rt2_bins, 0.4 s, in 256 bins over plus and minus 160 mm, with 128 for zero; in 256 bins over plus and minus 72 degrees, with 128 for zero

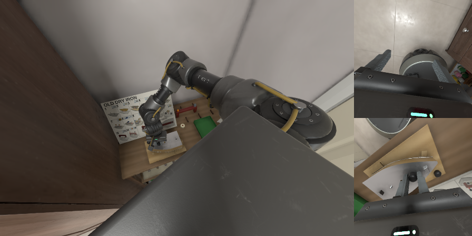R 422 -163 881, 0 0 -100, 61 79 0, 22. L -57 451 570, 0 0 -100, 93 -36 0, 110. Base. Head -40 55. Camera 105 -47 1608, 44 -37 -82, -64 -77 0

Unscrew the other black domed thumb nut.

0 128 128 128 128 128 46 169 128 128 128 128 128 128 0 128 128 128 128 128
